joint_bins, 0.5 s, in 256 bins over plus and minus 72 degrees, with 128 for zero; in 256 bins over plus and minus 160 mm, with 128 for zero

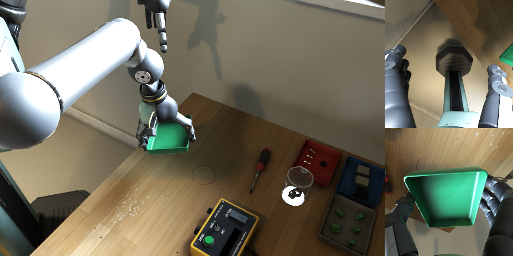R joints -46 144 61 114 -73 23 -1, 512 -189 158, 14 0 -99, -96 26 -14, 104, tips 0 -64 145, 23 58 146, 0 58 147, -23 58 146. L joints 147 9 -132 82 -74 59 -121, 548 114 295, 0 0 -100, 0 -100 0, 126, tips 0 76 145, 23 -74 147, 0 -74 147, -23 -74 147. Torso joints 572. Camera 452 -773 776, 15 69 -70, 98 -22 -1

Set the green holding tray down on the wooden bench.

112 123 135 142 141 116 174 180 128 128 128 128 128 128 128 128 128 128 128 128 128 128 128 128 128 128 128 255 128 128 128 128 128 128 128 128 128 128 128 128 129
